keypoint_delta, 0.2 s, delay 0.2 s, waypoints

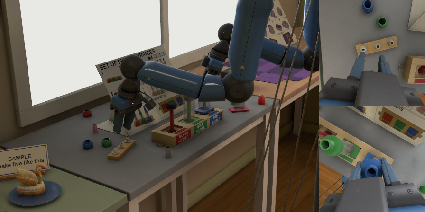R 150 556 1813, -41 91 -1, -4 0 100, 45. L -140 591 1514, -21 95 22, 69 -1 72, 34. Base. Camera 1554, -1 33 95, 100 3 0

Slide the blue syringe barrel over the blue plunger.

R515510499484493511485492491 L499500500501500500500500500 B500500500
